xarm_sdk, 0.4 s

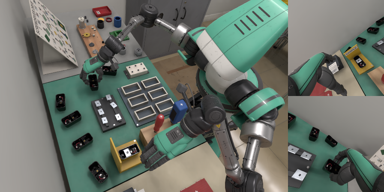R 647 -281 853, 2 -1 -100, 98 -17 2, 36, tips 15 21 124, 23 71 125, 6 71 125, -9 40 59, -21 40 53. L 570 189 1003, 0 1 -100, -100 -1 0, 96, tips 15 12 123, 21 -106 124, 4 -106 125, -13 -107 122, -28 -104 102. Base. Camera 775 337 1584, -35 -49 -80, -89 45 11
right.set_servo_cartesian([646.7, -281.1, 853.3, 179.0, 0.3, 80.0])
right.set_gripper_position(316)
right.move_thumb(15.2, 20.7, 124.3)
right.move_index(23.4, 71.5, 125.2)
right.move_middle(6.3, 71.4, 125.3)
right.move_ring(-9.3, 39.9, 58.6)
right.move_little(-20.9, 39.7, 52.9)
left.set_servo_cartesian([569.6, 188.8, 1002.6, -179.9, 0.5, -89.7])
left.set_gripper_position(850)
left.move_thumb(15.1, 12.0, 123.1)
left.move_index(21.1, -105.7, 124.2)
left.move_middle(4.0, -106.2, 125.3)
left.move_ring(-12.5, -106.9, 121.5)
left.move_little(-28.1, -104.4, 102.2)
base.move(0.0, 0.0, 0.0)

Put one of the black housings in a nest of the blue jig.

right.set_servo_cartesian([585.0, -253.4, 861.8, 179.5, 0.0, 115.0])
right.set_gripper_position(187)
right.move_thumb(16.5, 37.0, 120.3)
right.move_index(22.7, 63.6, 123.5)
right.move_middle(5.8, 63.1, 122.7)
right.move_ring(-9.9, 40.5, 57.5)
right.move_little(-20.9, 40.7, 51.1)
left.set_servo_cartesian([569.6, 188.7, 1002.3, -179.9, 0.5, -89.7])
base.move(-0.2, 0.1, 0.0)
